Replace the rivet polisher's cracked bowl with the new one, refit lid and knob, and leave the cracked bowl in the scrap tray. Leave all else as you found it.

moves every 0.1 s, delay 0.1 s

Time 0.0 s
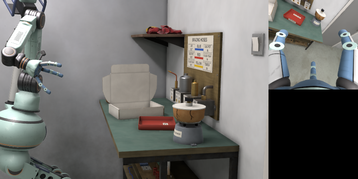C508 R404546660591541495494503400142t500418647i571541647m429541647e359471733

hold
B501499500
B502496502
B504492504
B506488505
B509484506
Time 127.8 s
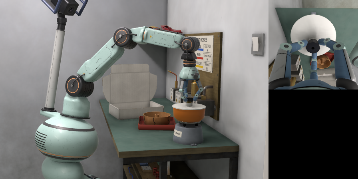C508 R564567638500600500406500535038t500472646i525511646m479516646e489497682

R500500499
Rt500500499i502501500
Rt500501500
R500500500500493500500
R500500500500481500500
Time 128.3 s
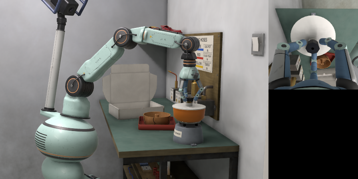C508 R564567638500600500406500534042t500471645i527512646m477517645e490497682

R500500500500469500500t500499501i501502500m497500501
R500500500500457500500t500498501i501503500m496500501
R500500500500452499500t500498501m496500501
R500500500500450499500t500498501i500502501m497500501
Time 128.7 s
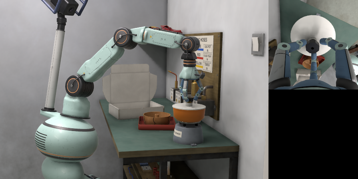C508 R564567638500600501402500482046t500469646i528514646m475516646e490498682

R500500500499449499500
R500500500499449500500t500499500i500501500
R500500500499450500500m499500500
R500501500500449500500
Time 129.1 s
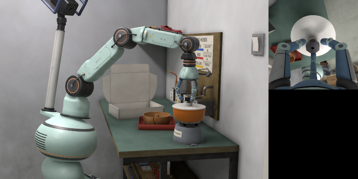C508 R564568638500600500449500414049t500468647i528516647m472516647e490497682

R500500500500449500500
R500500500500450500500
R500500500500454499500
R500500500500463499500
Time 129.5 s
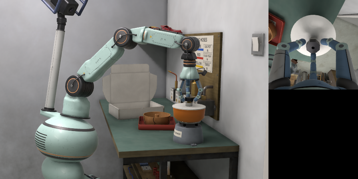C508 R564568638500600501521501402049t500468647i528516646m472517647e490497682

R500500500500476500500
R500500500500489500500
hold
hold
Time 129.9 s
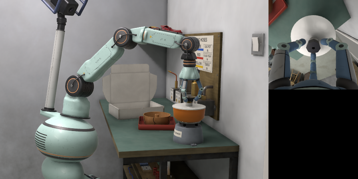C508 R564568638500600501543501410049t500468647i528516646m472517647e489497682

hold
Rt500512500i490495500m511494500
hold
Rt500505500i495498500m504497499
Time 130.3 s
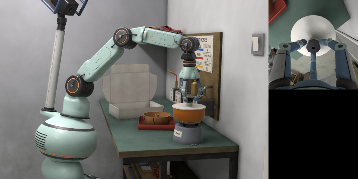C508 R564568638500600501543501410036t500475647i523514647m478513647e489497682

Rt500509496i488493495m511493494
Rt500521488i473484483m527484482
Rt500532480i462478470m537478470
R500499500500506500500i462478470m537478471
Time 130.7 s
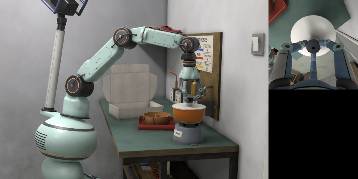C508 R564568638500600501543501410032t500476646i521513646m480513645e489497682

R500499500500515500500
R500498500500525501500
R500498500500534501500i463477471m535477472
R500498500500535500500
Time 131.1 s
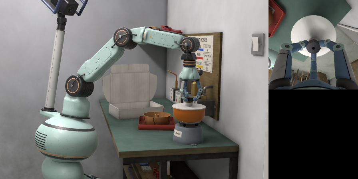C508 R564568638500600501508501400032t500476645i521513646m481513645e490498682

R500498500500529500500
R500498500500520500500
hold
hold
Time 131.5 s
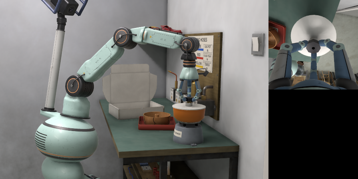C508 R564568638500600501478501402032t500476646i522512646m481514645e489497682

Ri462479471m533475473
hold
R501498499500508500500
R500498499500521500500
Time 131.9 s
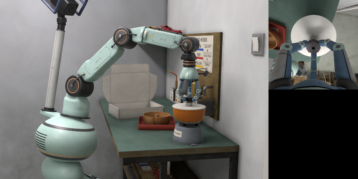C508 R564568638500600501474501403032t500476646i522512646m481513645e489497682

R500498500500535500500
R501498499500547501500
R501498499501548500500
R501498499500541500500m531474473
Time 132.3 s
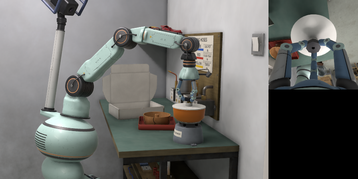C508 R564568639500600501419501441032t500476646i525508646m484515645e489497682

R501498498500528500500i459483470m530472473
R502498497500514500500m528471474
Ri456486470m526471474
hold
